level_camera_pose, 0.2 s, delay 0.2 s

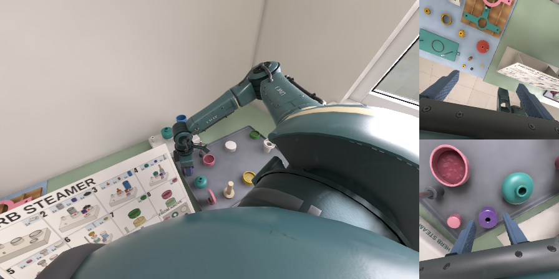R -94 528 340, -1 100 0, 22 0 -98, 52. L -547 141 -32, 0 100 0, 73 0 68, 110. Base. Head -43 46. Camera 575, 0 72 70, 100 0 0
R476632335499600500522500402052 L363535242500600500573500568110 B500500500 E500500

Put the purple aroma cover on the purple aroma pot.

R476636336499600500522500402052
